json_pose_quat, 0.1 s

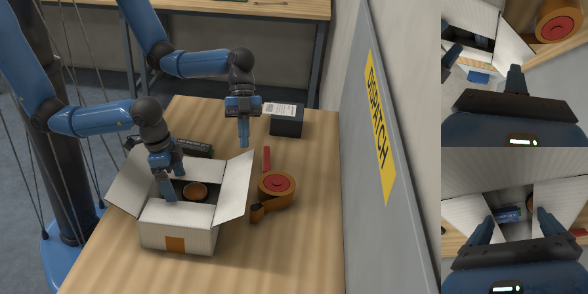R 552 -122 108, 22 10 -97, -41 91 0, 92. L 670 31 191, 38 -55 -75, 82 57 0, 0. Base. Camera 1090 -760 837, -43 68 -59, 85 53 0
{"right": {"position": [0.552, -0.122, 0.108], "rotation": [0.119, -0.208, 0.971, 0.025], "gripper": 0.092}, "left": {"position": [0.670, 0.031, 0.191], "rotation": [0.316, 0.431, 0.829, -0.166], "gripper": 0.000}, "base": [0.000, 0.000, 0.000]}

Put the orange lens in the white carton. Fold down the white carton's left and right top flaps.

{"right": {"position": [0.552, -0.122, 0.106], "rotation": [0.119, -0.207, 0.971, 0.027]}, "left": {"position": [0.711, 0.053, 0.189], "rotation": [0.326, 0.429, 0.826, -0.165]}}
